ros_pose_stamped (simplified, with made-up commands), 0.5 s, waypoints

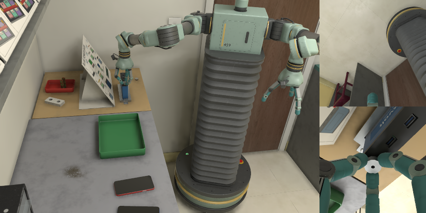R 275 -567 116, 0 -2 -100, -49 87 -2, 16, tips 0 -16 147, 14 8 147, -14 8 146. L 534 199 258, 0 0 -100, 0 -100 0, 142, tips 0 82 147, 71 -41 147, -71 -41 147. Base. Camera 1713 -145 929, -83 -13 -54, -18 98 3
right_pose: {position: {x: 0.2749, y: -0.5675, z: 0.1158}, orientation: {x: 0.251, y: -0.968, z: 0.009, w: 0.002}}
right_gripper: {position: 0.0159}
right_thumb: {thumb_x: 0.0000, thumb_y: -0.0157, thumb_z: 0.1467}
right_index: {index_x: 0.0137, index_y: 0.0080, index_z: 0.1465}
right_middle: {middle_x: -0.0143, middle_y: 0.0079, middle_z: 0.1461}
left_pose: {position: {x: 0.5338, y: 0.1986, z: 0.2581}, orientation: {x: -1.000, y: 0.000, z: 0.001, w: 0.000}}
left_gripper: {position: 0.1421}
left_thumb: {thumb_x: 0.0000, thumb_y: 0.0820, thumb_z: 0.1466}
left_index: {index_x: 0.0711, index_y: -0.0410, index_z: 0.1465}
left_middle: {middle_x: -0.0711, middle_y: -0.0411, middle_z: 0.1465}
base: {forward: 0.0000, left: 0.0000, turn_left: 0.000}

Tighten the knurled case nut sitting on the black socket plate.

right_pose: {position: {x: 0.2742, y: -0.5675, z: 0.1153}, orientation: {x: -0.366, y: -0.931, z: 0.011, w: -0.005}}
right_gripper: {position: 0.0009}
right_thumb: {thumb_x: 0.0000, thumb_y: -0.0067, thumb_z: 0.1427}
right_index: {index_x: 0.0023, index_y: 0.0014, index_z: 0.1409}
right_middle: {middle_x: -0.0042, middle_y: 0.0023, middle_z: 0.1409}
left_pose: {position: {x: 0.5335, y: 0.1985, z: 0.2583}, orientation: {x: -1.000, y: 0.000, z: 0.001, w: 0.000}}
base: {forward: 0.0000, left: 0.0001, turn_left: 0.000}
